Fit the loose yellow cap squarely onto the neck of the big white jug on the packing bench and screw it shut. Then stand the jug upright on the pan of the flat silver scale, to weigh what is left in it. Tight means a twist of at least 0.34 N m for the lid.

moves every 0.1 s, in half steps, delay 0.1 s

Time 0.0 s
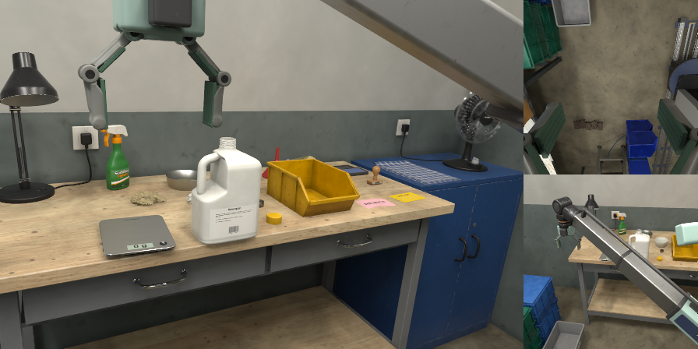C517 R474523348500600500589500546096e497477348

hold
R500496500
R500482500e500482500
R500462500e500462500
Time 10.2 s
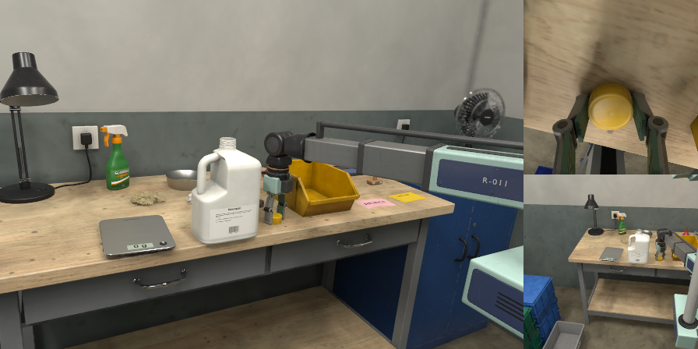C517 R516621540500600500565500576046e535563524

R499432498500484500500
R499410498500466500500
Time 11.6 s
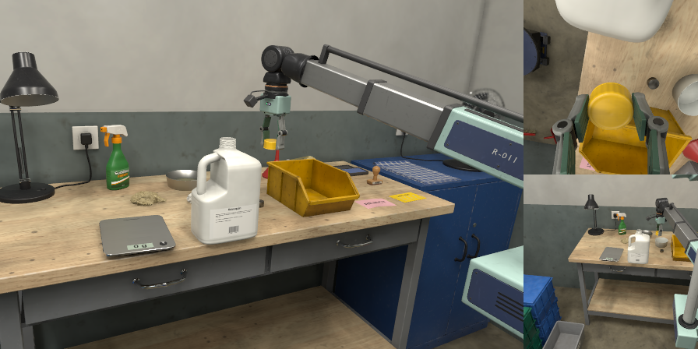C517 R509558535500600500418500557046e527506520

R440386453500366500500
R431396446500370500500
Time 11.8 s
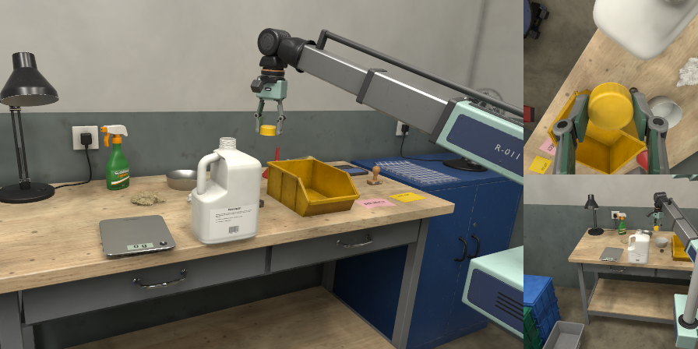C517 R505549532500600500403500523046e523498517

R418414436500376500500
R410432429500384500500
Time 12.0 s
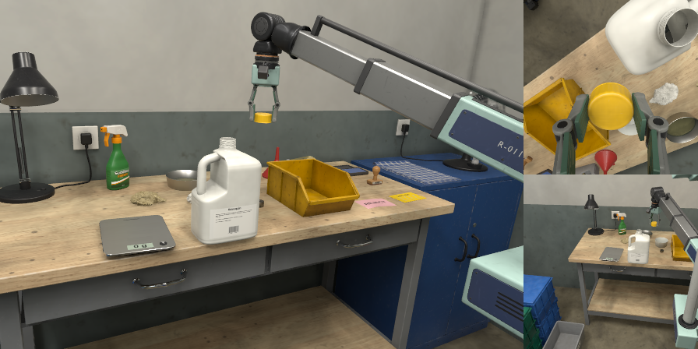C517 R500540528500600500401500489046e518491514

R410456429500396500500
R419476437500408500500
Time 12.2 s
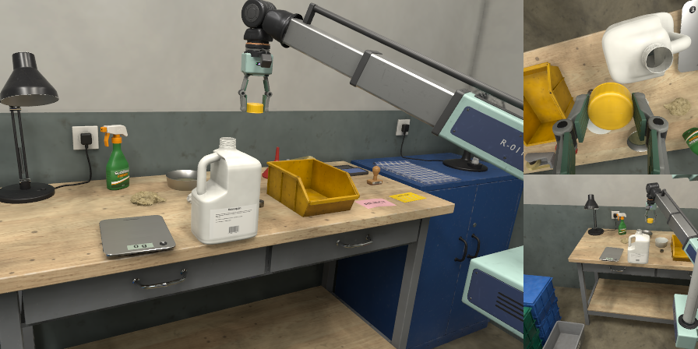C517 R494536524500600500406500465046e514488511

R435492450498430501500
R451500463498452501500
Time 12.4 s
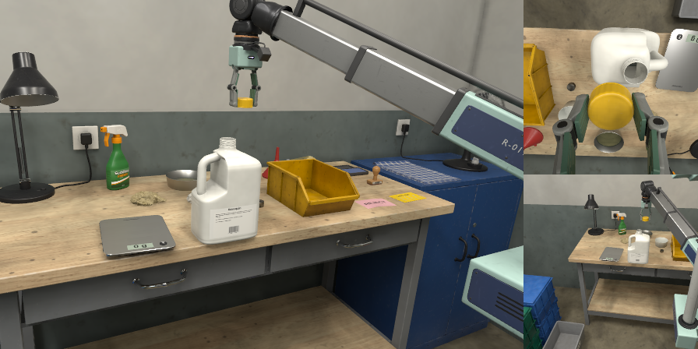C517 R486533517500600501422500438046e505485505

R470502476498472501500
hold
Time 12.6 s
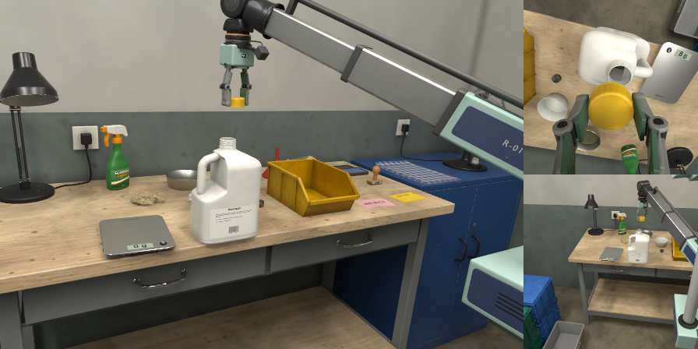C517 R482533515500600500430500428046e503485503

hold
hold
